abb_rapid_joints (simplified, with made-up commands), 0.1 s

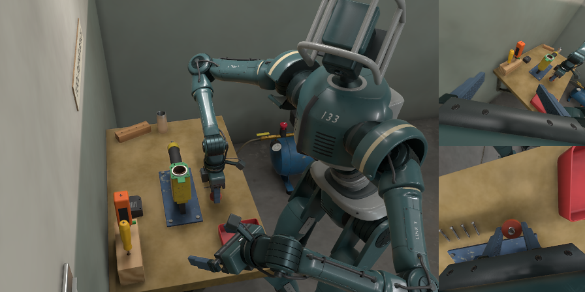R joints 78 57 -113 126 -115 69 -90, 314 -219 59, -1 0 -100, 26 97 -1, 39. L joints 48 55 -31 102 105 -65 -36, 517 188 337, 35 -80 -50, -92 -40 1, 110. Torso joints 416. Base. Camera 808 826 1147, -35 -71 -61, -89 45 -1
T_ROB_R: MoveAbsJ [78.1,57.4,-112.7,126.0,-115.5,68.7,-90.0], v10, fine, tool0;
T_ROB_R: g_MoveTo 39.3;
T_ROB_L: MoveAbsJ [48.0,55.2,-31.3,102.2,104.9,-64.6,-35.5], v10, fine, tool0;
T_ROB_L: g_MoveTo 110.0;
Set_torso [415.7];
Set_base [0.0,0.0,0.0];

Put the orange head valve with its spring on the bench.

T_ROB_R: MoveAbsJ [74.5,55.6,-114.4,123.0,-119.6,65.4,-88.9], v200, fine, tool0;
T_ROB_R: g_MoveTo 29.3;
T_ROB_L: MoveAbsJ [47.9,55.2,-31.3,102.2,104.9,-64.5,-35.7], v10, fine, tool0;
Set_torso [416.6];
Set_base [-0.1,0.0,0.0];
